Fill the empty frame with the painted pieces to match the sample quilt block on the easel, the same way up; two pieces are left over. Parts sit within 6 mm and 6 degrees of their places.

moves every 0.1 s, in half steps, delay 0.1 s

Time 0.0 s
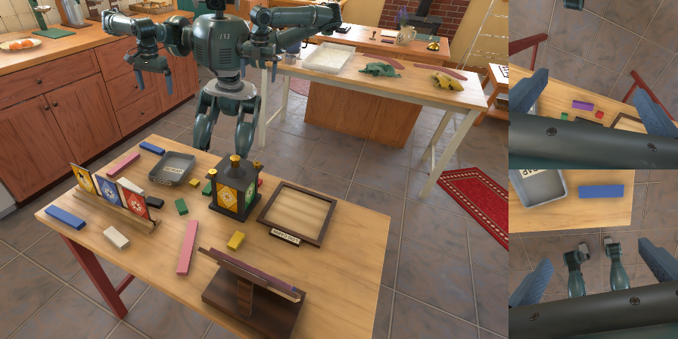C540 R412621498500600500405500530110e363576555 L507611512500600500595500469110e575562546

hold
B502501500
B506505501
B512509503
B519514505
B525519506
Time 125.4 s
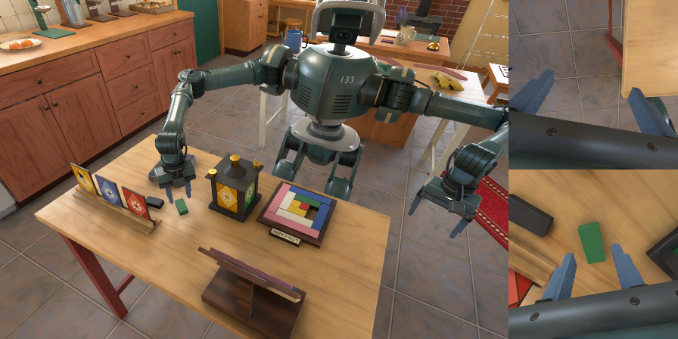C540 R446670406500600499589500546046e449604481 L625650368500600500429500570096e684597414

R498520499501500498500
R500526500
R500524500
R500520500
R500514500
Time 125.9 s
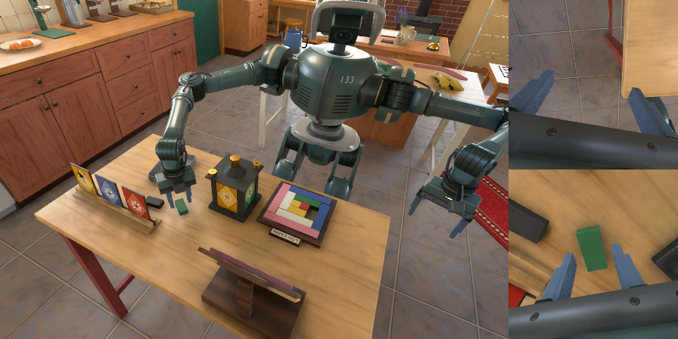C540 R446676405501600499589500546046e450607480 L625650368500600500429500570096e684597414

R500510500
hold
hold
R500500500500500500460
R500500500500500500460
R500500500500500500460
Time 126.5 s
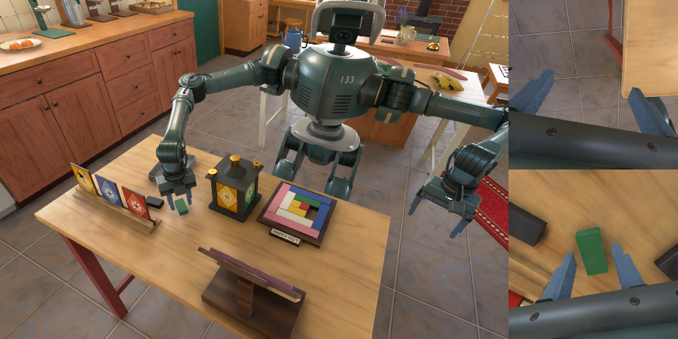C540 R446678405501600499589500546046e450608480 L625650368500600500429500570096e684597414

R500500500500500500463
hold
hold
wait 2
R501474498500502500500e499478497
R505446493500504500500e499468497
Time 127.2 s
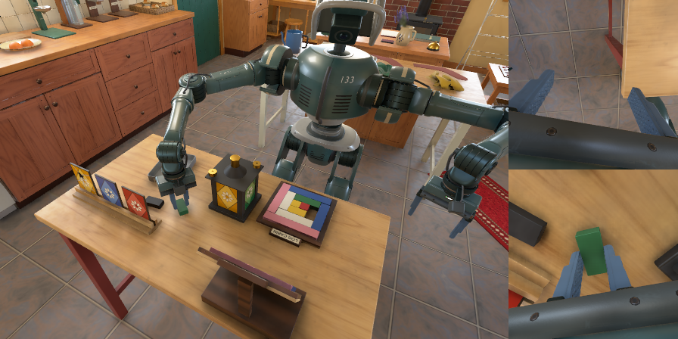C540 R446678405501600500589500546028e450608479 L625650368500600500429500570096e684597414

R515424476500510500500
R526418456500516500500
R538420441500518500500
R548426436500520500500
R556432439500520500500
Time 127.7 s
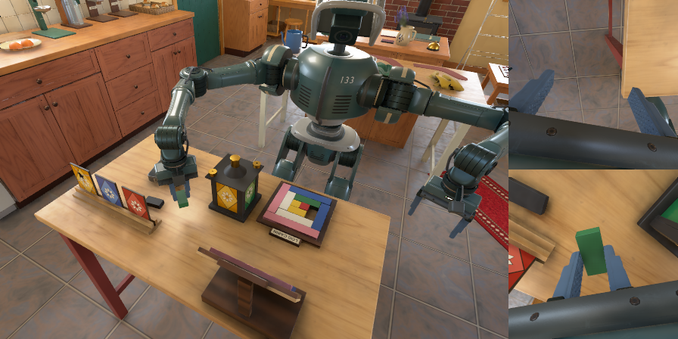C540 R451659397501600499593499536028e453599472 L625650368500600500429500570096e684597414

R563434444500520500500
R571438451500518500500
R579440458500518500500
R584442466500518500500
R589446477500520500500
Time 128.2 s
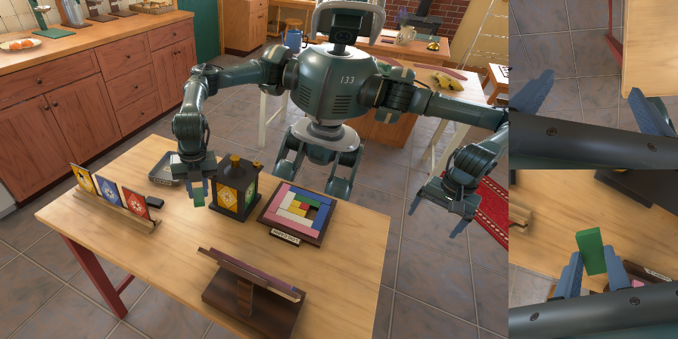C540 R469641382501600499598499518028e465591458 L625650368500600500429500570096e684597414

R596458487500520500500
R601470496500518500500
R605488503500518500500
R605504510500520500500
R602520517501520498500
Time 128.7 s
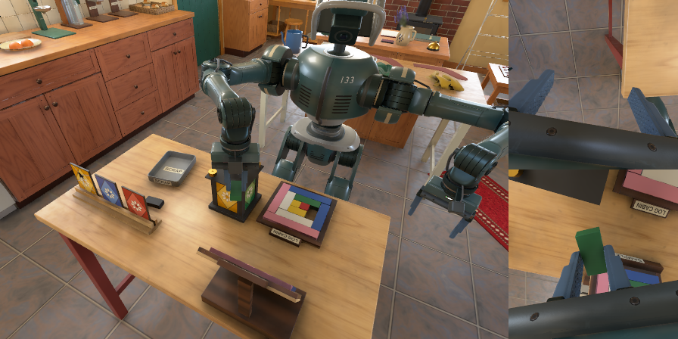C540 R496631379500600499600500500028e474585451 L625650368500600500429500570096e684597414

R598532522501518498500
R592544527500518500500
R587554529500520500500
R585560530501520498500e518516485
R582562531501520498500
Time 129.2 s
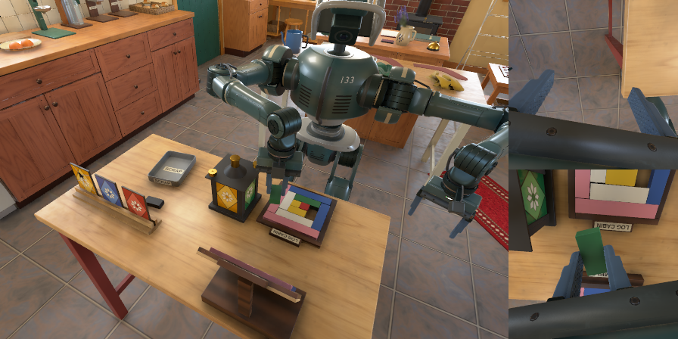C540 R522641385500600499598500482028e479588447 L625650368500600500429500570096e684597414

R579564535500518500500
R576566536500518500500
R576566536500520500500
R573566534500520500500
R558564529500516500500
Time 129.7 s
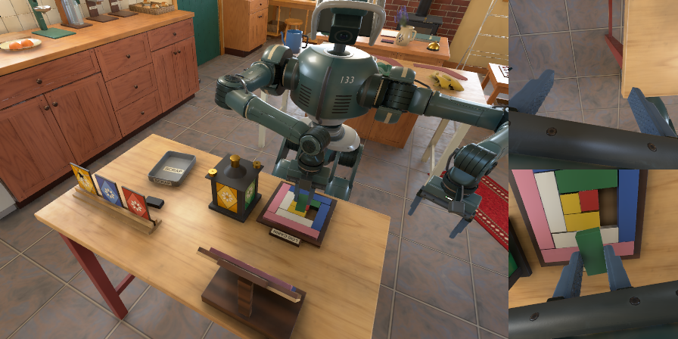C540 R544658395500600500593500464028e486594442 L625650368500600500429500570096e684597414

R539556520501512498500
R521534512501508498500
hold
R500500500
R498500499
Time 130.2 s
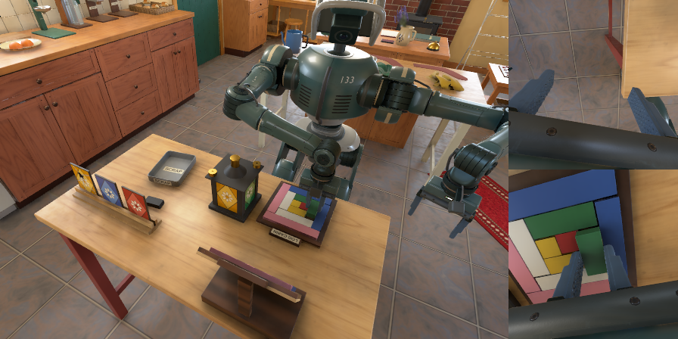C540 R554670399501600500589499455028e491600440 L625650368500600500429500570096e684597414

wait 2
R498504499
R497508497500502500500
R499512497
R500512500
R500512500
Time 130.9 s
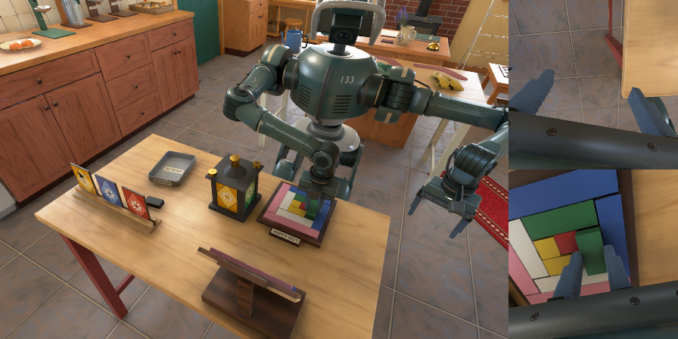C540 R553672399501600500589499454028e491601440 L625650368500600500429500570096e684597414

R500510500
R500510500
R500512500
R500510500
hold
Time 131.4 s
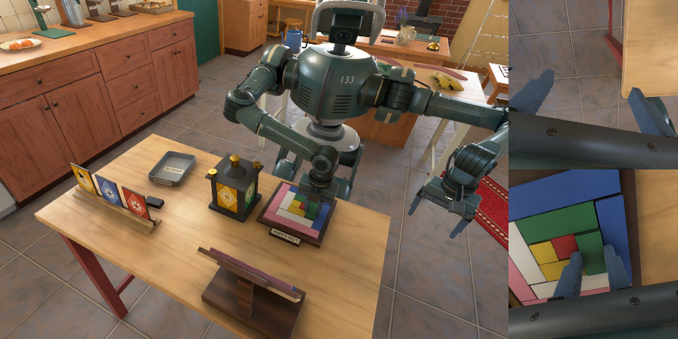C540 R553675399501600500589499454028e492603440 L625650368500600500429500570096e684597414

R500502500
hold
hold
R500500500500500500510
R500500500500500500508
hold
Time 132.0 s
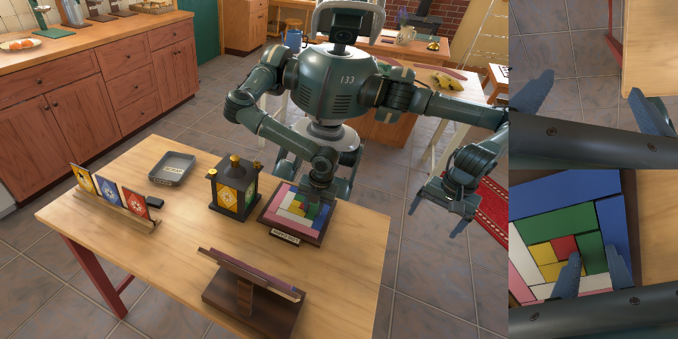C540 R553675399501600500589499454036e492603440 L625650368500600500429500570096e684597414

hold
hold
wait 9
R497476501
R492452504500500500540
R478432515500500500540
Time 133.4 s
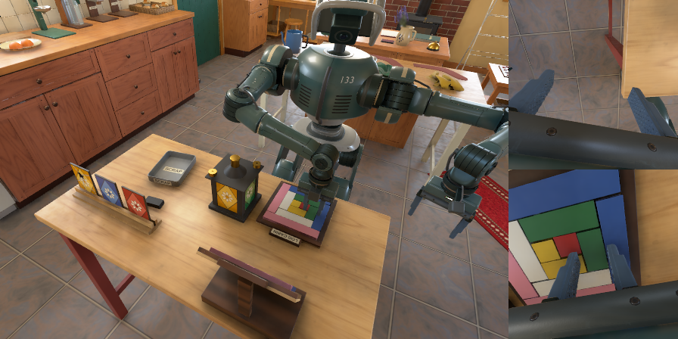C540 R553672399501600500589499454036e491602440 L625650368500600500429500570096e684597414

R463420527500500500540
R450418533499500502540
R444422537499500502540
R444426539502500501540
R440430542502500501536
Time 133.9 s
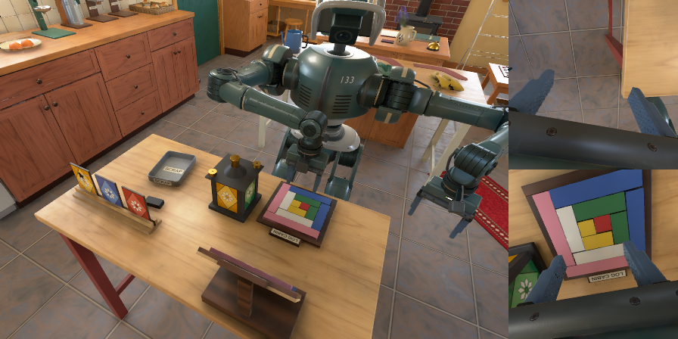C540 R541651407500600499589499454079e479590447 L625650368500600500429500570096e684597414

R435438545
R433450544
R447488536
R466524524
R483528511
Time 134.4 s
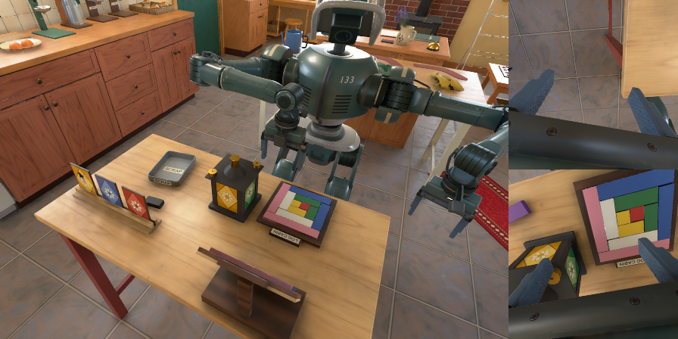C540 R525640418500600499589500454110e464584461 L625650368500600500429500570096e684597414

hold
hold
hold
hold
hold
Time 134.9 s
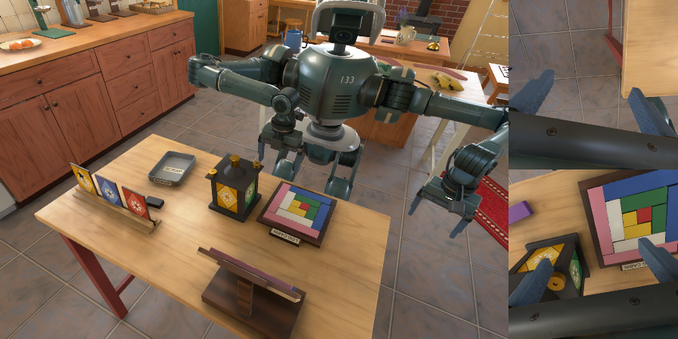C540 R524643419500600500589500454110e462586462 L625650368500600500429500570096e684597414

hold
hold
hold
hold
hold
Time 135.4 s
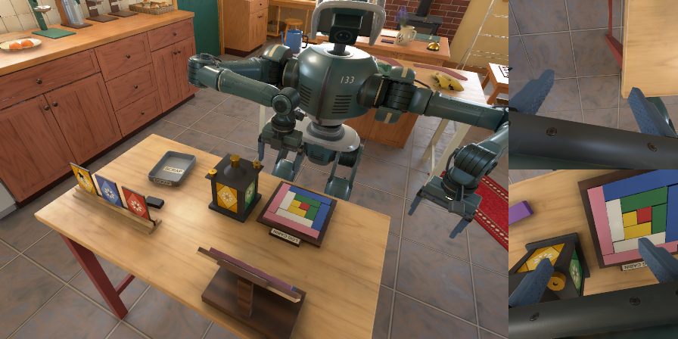C540 R524643419500600500589500454110e462586462 L625650368500600500429500570096e684597414

done
